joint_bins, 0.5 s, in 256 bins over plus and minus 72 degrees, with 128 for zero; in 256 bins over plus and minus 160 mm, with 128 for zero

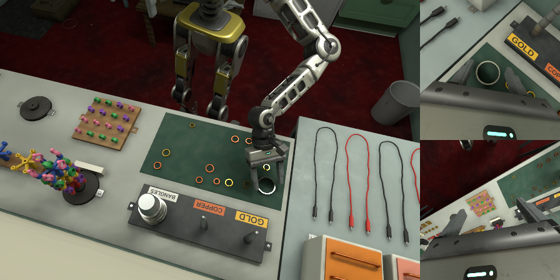R joints 128 4 -96 73 -53 98 -111, 402 35 401, 0 0 -100, 0 100 0, 110. L joints 18 62 -31 92 19 -63 -105, 492 521 35, 50 50 -71, 71 -71 0, 69. Torso joints 465. Base. Camera 799 484 759, -42 -24 -88, -51 86 1

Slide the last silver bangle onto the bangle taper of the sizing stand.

128 128 128 128 128 128 128 255 128 126 127 125 126 130 129 160 128 128 128 128
